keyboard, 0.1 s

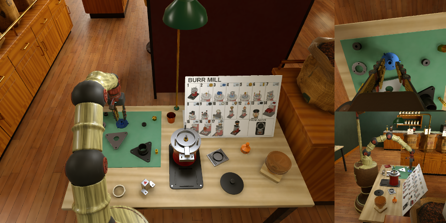R -292 1016 872, 0 100 0, 100 0 -5, 33. Base. Camera 1084, -1 75 67, 100 1 0

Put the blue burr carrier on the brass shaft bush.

> a1 f5 s2
